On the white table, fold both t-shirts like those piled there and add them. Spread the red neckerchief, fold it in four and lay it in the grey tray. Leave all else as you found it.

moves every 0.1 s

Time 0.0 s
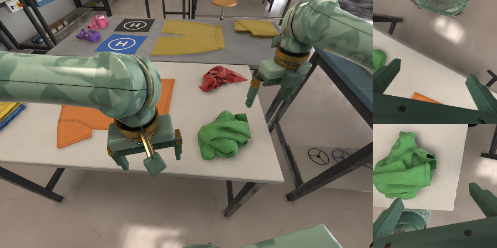C551 R560585337500600499598500522110e615542293 L479588290500600500402500479110e407527283 E488551

hold
L500500499 E510499
E534496
R500499499 E568492
E601488
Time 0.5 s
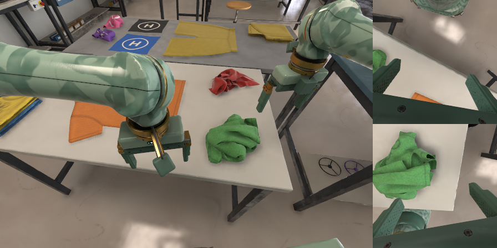C551 R571586330500600499599500511110e621543279 L486589291500600500401500490110e414528292 E494550

E623486
E630485
E620486
E593489
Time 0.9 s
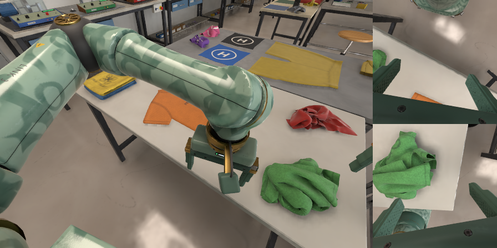C547 R613587279500600499592500460110e631544211 L519590289500600500409500540110e457529325 E524546

E557493
hold
hold
hold
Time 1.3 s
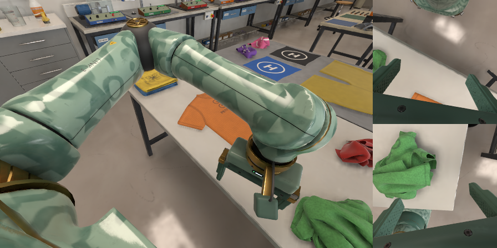C546 R621588256500600499582500443110e625545186 L531591283500600500418500557110e477530331 E535545

hold
hold
hold
L492499507
L484498514
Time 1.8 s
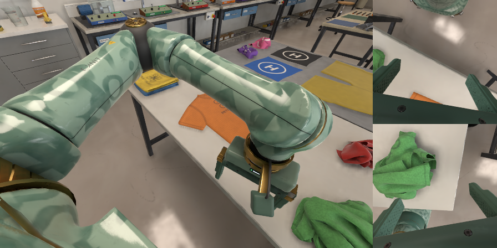C546 R621588256500600499582500443110e625545185 L529591285500600500418500558110e476530332 E535545

L479498519
L478499519
L478499520
L477498521
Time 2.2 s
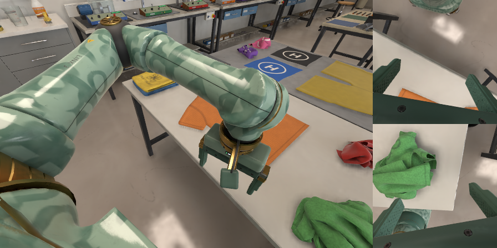C546 R621588256500600499582500443110e625545185 L520590293500600500418500558110e463530336 E535545

L475498523e463504506
L474498524e463507504
L473499524
L473499525
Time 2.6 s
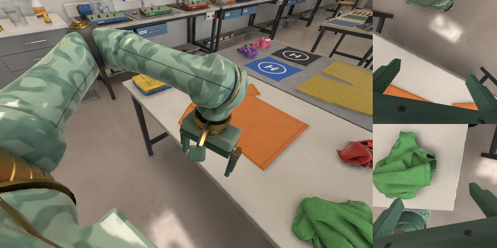C546 R621587256500600499582500443110e625545185 L509590303500600500418500558110e447532337 E535545

L472498525
L472498525
L471498526
L471499526
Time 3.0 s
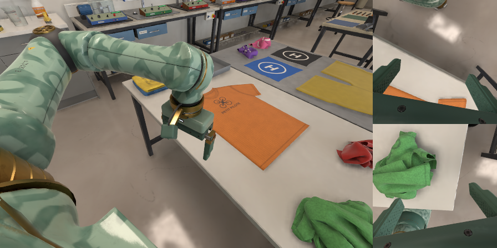C546 R621587256500600499582500443110e625545185 L497589314500600500418500558110e430534335 E535545

L470498527
L470498527
L471498526
L472499526
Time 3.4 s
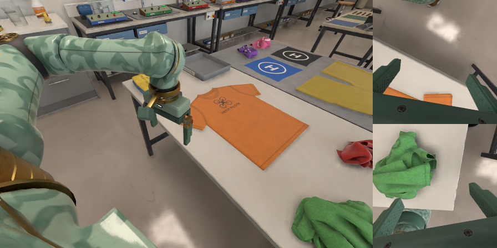C546 R621587256500600499582500443110e625545185 L485588326500600500418500558110e414536330 E535545

L472498526
L472498525
L473498524
L474499523
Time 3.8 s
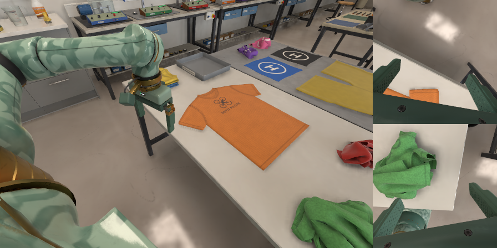C546 R621587256500600499582500443110e625545185 L474588336500600500418500558110e404537324 E535545

L475499523
L476498522
L477498521
L478498519
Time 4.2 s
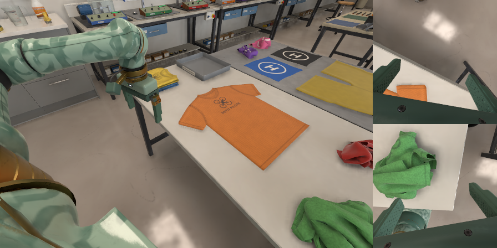C546 R621587256500600499582500443110e625545185 L465587344500600500418500558110e397538319 E535545

L479499518500499500500
L482499516
L489499510
hold
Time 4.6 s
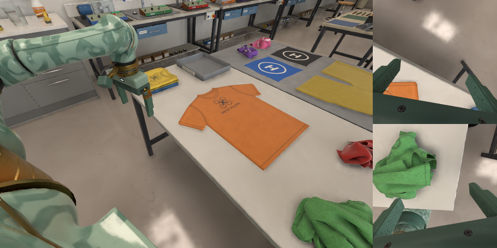C546 R621587256500600499582500443110e625545185 L458587351500600499418500557110e395539316 E535545

L500499500501500500500
hold
hold
hold
B501505498
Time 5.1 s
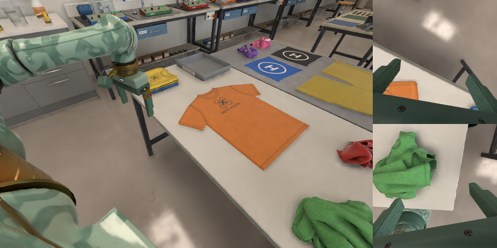C546 R621587256500600499582500443110e625545185 L458587351500600500418500557110e394539316 E535545

B503513495
L498501501 B505522491
B508531488
B510540484
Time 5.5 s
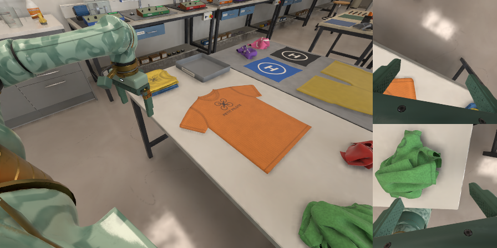C546 R621588256500600499582500443110e624545186 L458587351500600500418500557110e393539318 E535545

B512548481
B513554478
B515560476
B516564475
